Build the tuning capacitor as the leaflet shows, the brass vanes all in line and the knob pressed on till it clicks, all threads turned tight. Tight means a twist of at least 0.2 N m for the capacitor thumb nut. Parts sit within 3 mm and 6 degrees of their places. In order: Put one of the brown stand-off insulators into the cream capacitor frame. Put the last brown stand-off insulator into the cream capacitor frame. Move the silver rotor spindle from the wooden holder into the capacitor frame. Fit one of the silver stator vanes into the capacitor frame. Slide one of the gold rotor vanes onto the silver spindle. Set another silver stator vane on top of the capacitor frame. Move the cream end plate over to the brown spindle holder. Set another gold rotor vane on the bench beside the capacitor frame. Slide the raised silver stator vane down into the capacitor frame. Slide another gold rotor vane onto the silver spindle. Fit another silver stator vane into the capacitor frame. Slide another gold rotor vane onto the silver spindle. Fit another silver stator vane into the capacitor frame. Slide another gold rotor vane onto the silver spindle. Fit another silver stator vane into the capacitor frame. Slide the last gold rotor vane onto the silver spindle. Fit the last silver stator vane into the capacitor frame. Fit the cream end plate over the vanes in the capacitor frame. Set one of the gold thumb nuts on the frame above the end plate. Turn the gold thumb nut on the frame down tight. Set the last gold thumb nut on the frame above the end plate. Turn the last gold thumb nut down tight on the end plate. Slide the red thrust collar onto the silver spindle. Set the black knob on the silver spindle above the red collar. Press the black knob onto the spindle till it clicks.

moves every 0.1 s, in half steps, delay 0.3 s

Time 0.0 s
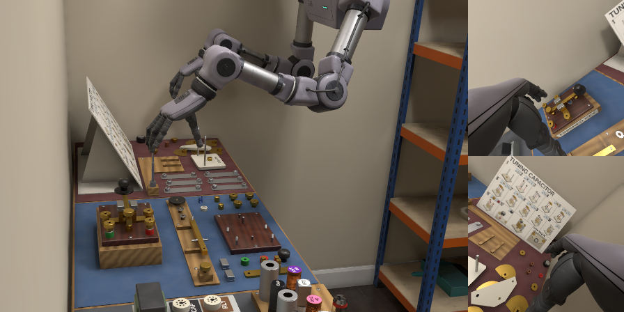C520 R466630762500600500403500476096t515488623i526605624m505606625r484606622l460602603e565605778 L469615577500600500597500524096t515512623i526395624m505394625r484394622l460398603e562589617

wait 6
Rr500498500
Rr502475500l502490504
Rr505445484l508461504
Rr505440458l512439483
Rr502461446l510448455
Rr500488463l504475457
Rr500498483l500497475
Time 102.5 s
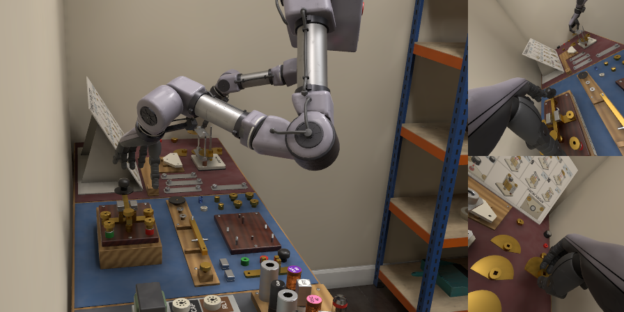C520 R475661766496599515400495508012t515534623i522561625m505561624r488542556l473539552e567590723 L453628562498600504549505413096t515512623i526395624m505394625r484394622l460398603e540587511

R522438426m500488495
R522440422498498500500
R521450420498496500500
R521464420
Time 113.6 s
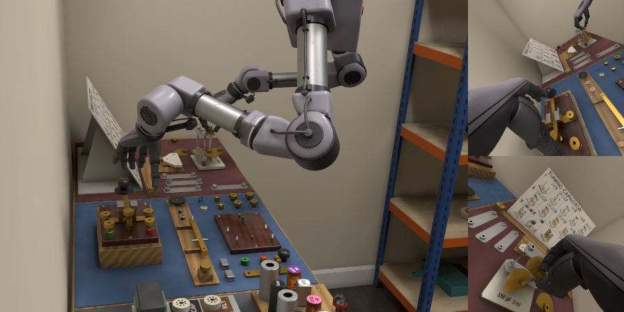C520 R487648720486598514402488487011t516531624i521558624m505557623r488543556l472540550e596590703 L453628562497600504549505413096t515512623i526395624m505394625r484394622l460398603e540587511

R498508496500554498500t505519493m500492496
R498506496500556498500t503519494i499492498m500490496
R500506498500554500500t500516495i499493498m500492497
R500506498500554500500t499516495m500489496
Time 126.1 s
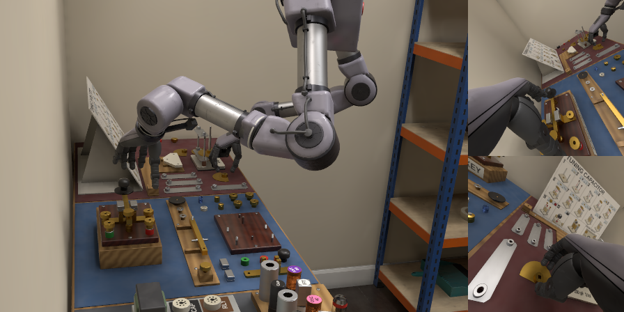C520 R500671691495600499400495498035t515522624i523572625m505572625r489540565l473538559e597596668 L453628562497600504549505413096t515512623i526395624m505394625r484394622l460398603e540587511

R463416535496482500500
R457422538494480502500
R453438544492476503500
R448450548492472501500
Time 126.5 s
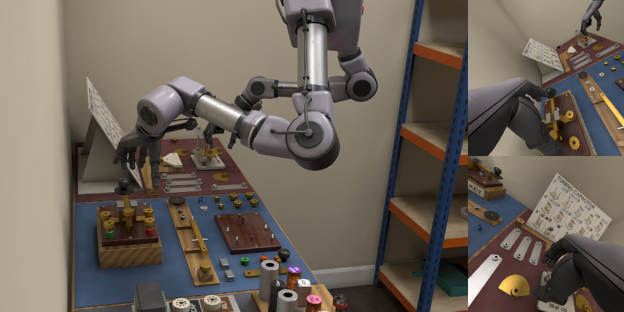C520 R495651696494600496401494489044t515517624i523576625m505577625r489540566l473538559e599594679 L453628562497600504549505413096t515512623i526395624m505394625r484394622l460398603e540587511

R450468548492474501500
R459486538494480500500
R476496522496488500500
hold
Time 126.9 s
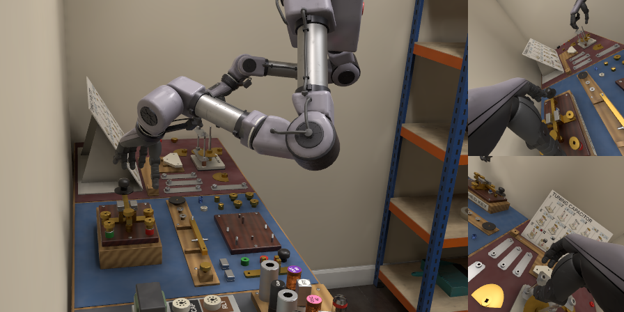C520 R486639704494599491404492473044t515517625i523576625m505577625r489540566l473538559e592590709 L453628562497600505549505413096t515512623i526395624m505394625r484394622l460398603e540587511

hold
hold
hold
R505518488t500502500i500499500m500499500
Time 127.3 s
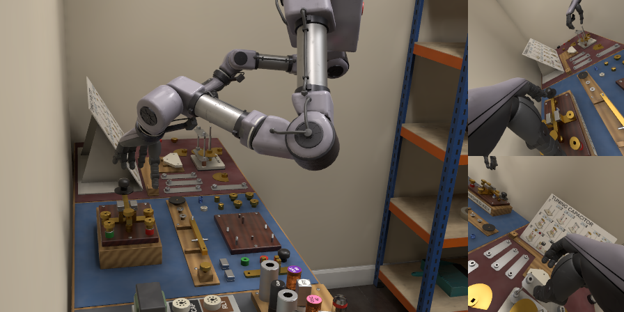C520 R480637709495599487407491464044t515517625i523576625m505577625r489540566l473538559e585586721 L453628562497600504549505413096t515512623i526395624m505394625r484394622l460398603e540587511

R510538479498500502500t500506500i500496500m500496500
R510548481t500509500i499492500m500492500
R505542492t500511500i499490500m500490500
R500526498t500511500i499489500m500489500
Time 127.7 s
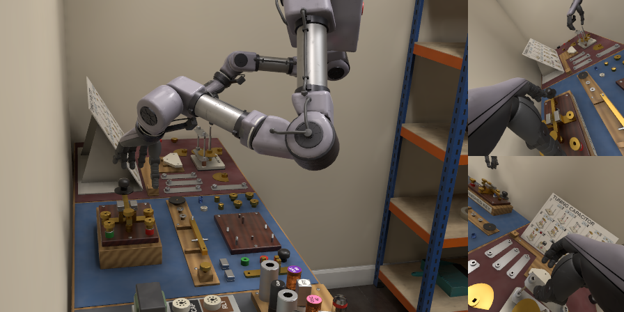C520 R480639708495599487407491464044t515517624i523576625m505576625r489540566l473538559e585587718 L453628562497600505549505413096t515512623i526395624m505394625r484394622l460398603e540587511

Rt500511500i499489500m500489500
R500500500t501503499i500499499m500498499
Rt501507497i500500499m500497497r500500498l500500499
Rt501507497i500501499m500497497r500500497l500500498
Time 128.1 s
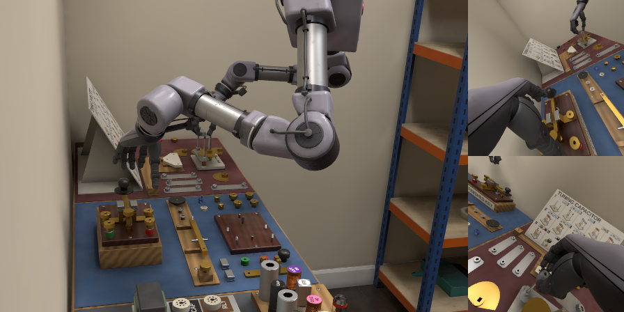C520 R481647706494599486407489464022t515528625i522564626m505566626r489540566l473538559e586592711 L453628562497600504549505413096t515512623i526395624m505394625r484394622l460398603e540588511

Rm500496498l500500497
Rt501508498i500498499m500495498r500500497
Rt501509497m500494498l500500498
Rt501510497i500497499r500501498l500501498
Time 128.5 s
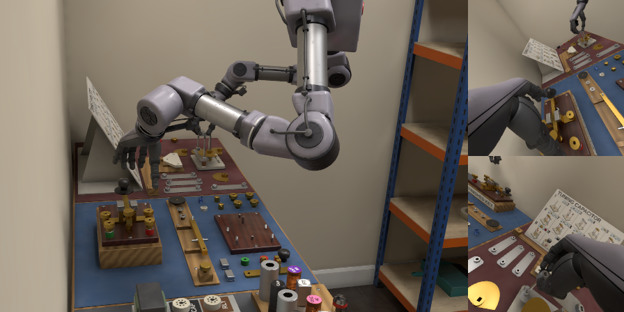C520 R482647706494599487407490464018t515531624i522563625m505567625r489540564l473538558e586592711 L453628562497600504549505413096t515512623i526395624m505394625r484394622l460398603e540588511

Rt501511496m500493497r500501498
Rt501512496i500496499m500492497
Rt502513496i500495499r500500498l500501499
Rt502514496m500491497
Rt502515495i500494498l500500499
Rr500501498l500500498
Rl500501498
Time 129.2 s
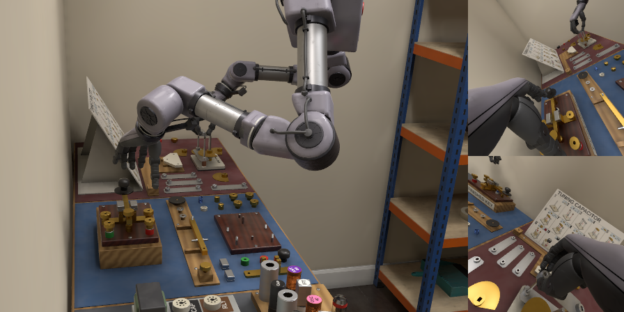C520 R482647706494599487407490464018t515531623i522563625m505567625r488541559l473539554e586592711 L453628562497600504549505413096t515512623i526395624m505394625r484394622l460398603e540587511

Rr500501498l500501498
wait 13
R500498500
hold
R500498500
hold
hold
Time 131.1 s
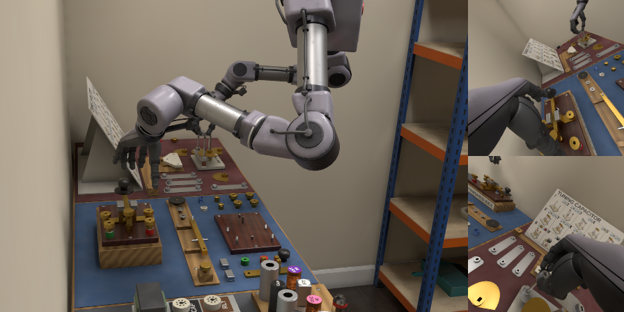C520 R482647706494599487407490464018t515531623i522563624m505567625r488542557l472540552e586592711 L453628562497600504549505413096t515512623i526395624m505394625r484394622l460398603e540587511

hold
Rt502514496i500495499
Rt501506498i500499499m500495498r500499503l500499503
Rt500498500i500503500m500499499r500499505l501498506
Rt500495501i500505501m500501500r500499505l500499506
Rt500494501r500499506l500499505
Rt500496501r500499505
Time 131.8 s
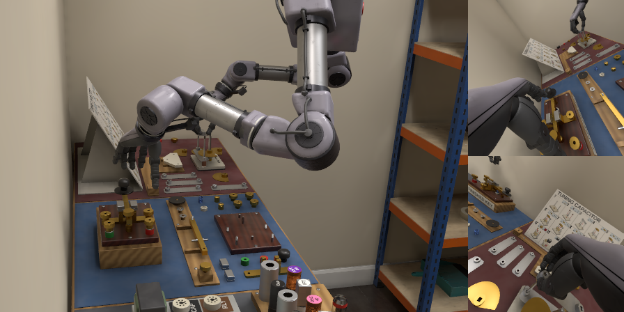C520 R482647706494599487407490464018t515531623i522563624m505567625r488542557l472540552e586591711 L453628562497600504549505413096t515512623i526395624m505394625r484394622l460398603e540587511

hold
hold
Rt500504500i500496500m500496500
Rt500506500i499493500m500493500
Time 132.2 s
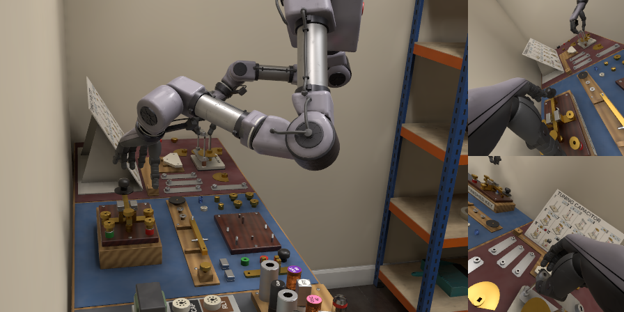C520 R482647706494599487407489464026t515526624i522567625m505568625r489540565l473538559e586591711 L453628562497600504549505413096t515512623i526395624m505394625r484394622l460398603e540587511

Rt500506500i499494500m500490500
Rt500505500i499494500m500495500
Rt500505500i500495500
Rt500501499i500499499m500498499
Rt501510496i500495498m500493497r500500499l500500499
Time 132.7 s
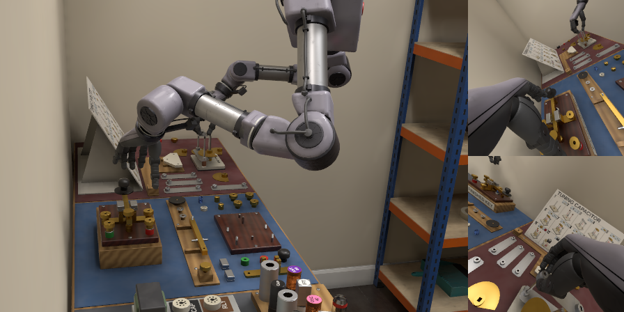C520 R482647706494599487407489464018t515530624i522563626m505563625r489540566l473538559e586591711 L453628562497600504549505413096t515512623i526395624m505394625r484394622l460398603e540587511

Rt502520492i499491496m500489495r500500497l500500497
Rt502520493i499492497
Rr500500497
Rr500500497l500500498
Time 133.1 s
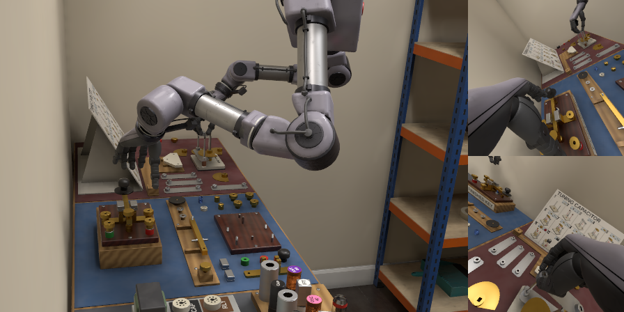C520 R482646706494599487407489464012t515532625i521559625m505560626r489540566l473538559e586591711 L453628562497600504549505413096t515512623i526395624m505394625r484394622l460398603e540587511

Rt502520493m500492497l500500498
Rt502523491i499493497m500490496r500500497l500500498
Rt503526490i499492497m500489495r500501497l500501498
Rt503528488i499490496m500488494l500501498
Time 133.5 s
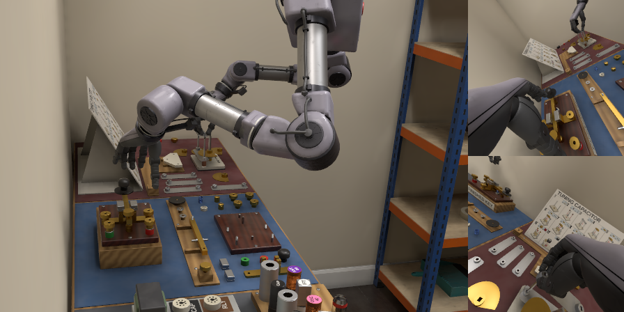C520 R482647706494599487407490464010t515532624i521557624m505558625r489540562l473538556e586591711 L453628562497600504549505413096t515512623i526395624m505394625r484394622l460398603e540587511

Rr500501497l500501498
Rt503529488m500487495r500501498l500501498
R500500500500498498500
R502498500500494498500
R504500500502492498500
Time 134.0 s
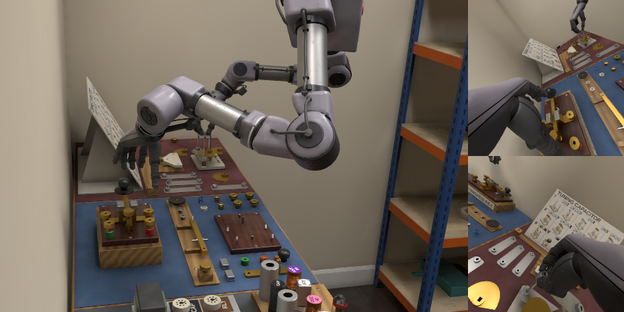C520 R482647706494599487407490464009t515533624i521556624m505558624r488541558l473539553e586592711 L453628562497600504549505413096t515512623i526395624m505394625r484394622l460398603e540587511

R504500500502492498500t503527489i499492497m500489495r500501499l500501499
R504500500t503525490i499493498m500490495
R504502500502498500500m500490496
Rt502524491
